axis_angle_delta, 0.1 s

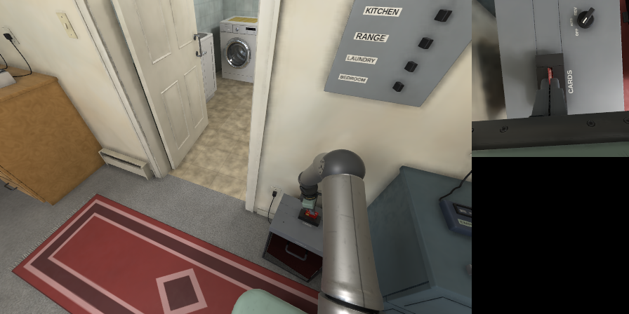R 596 38 565, -2 -37 -93, -100 6 0, 0. Base. Head 25 45. Camera 6 184 1423, 64 30 -71, 42 -91 0

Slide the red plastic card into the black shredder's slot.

position: 0.0 0.0 -0.4; rotation: 0.47 -0.88 -0.09 0.2; gripper: 0.0
base: 0.0 0.0 0.0
